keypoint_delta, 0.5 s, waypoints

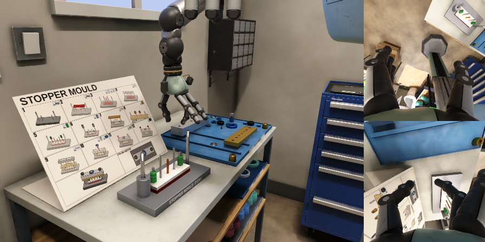R -19 281 888, 6 100 -2, 81 -6 -58, 44, tips 0 -32 145, 23 102 129, 0 29 147, -23 103 129. L 44 -28 397, 0 100 0, 15 0 99, 126, tips 0 76 145, 23 -74 147, 0 -74 147, -23 -74 147. Base. Camera 418, 0 31 95, 100 -1 0

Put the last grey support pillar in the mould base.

R552524691495501502502501497t500499500i500500500m500501500r500501500 L500500501500500500500500500 B500500500
